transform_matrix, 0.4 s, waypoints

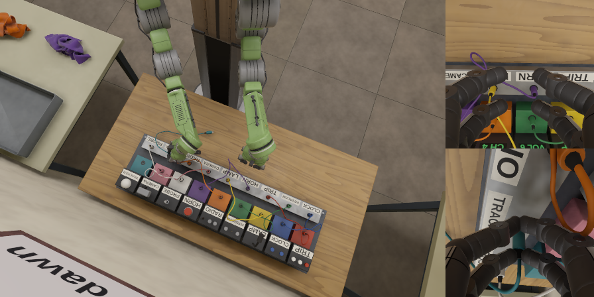R 501 17 73, 15 -41 -90, 94 34 0, 0, tips 18 -4 145, 18 5 146, -18 8 145, -18 -10 145. L 415 363 213, 0 0 -100, 1 100 0, 24, tips 18 20 147, 18 -20 147, -18 -20 147, -18 20 147. Base. Camera 656 338 1237, -23 -10 -97, -40 92 0
right matrix: -0.302 0.942 0.147 0.501 0.850 0.336 -0.405 0.017 -0.431 0.002 -0.902 0.073; gripper: 0.000; thumb: 0.018 -0.004 0.145; index: 0.018 0.005 0.146; middle: -0.018 0.008 0.145; ring: -0.018 -0.010 0.145
left matrix: -1.000 0.010 0.000 0.415 0.010 1.000 0.000 0.363 0.000 0.000 -1.000 0.213; gripper: 0.024; thumb: 0.018 0.020 0.147; index: 0.018 -0.020 0.147; middle: -0.018 -0.020 0.147; ring: -0.018 0.020 0.147
base: 0.000 0.000 0.000

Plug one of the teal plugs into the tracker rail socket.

right matrix: -0.304 0.942 0.145 0.500 0.852 0.337 -0.402 0.017 -0.427 0.002 -0.904 0.057; thumb: 0.018 0.021 0.129; index: 0.018 -0.031 0.119; middle: -0.018 -0.026 0.123; ring: -0.018 0.025 0.122
left ring: -0.018 0.021 0.147
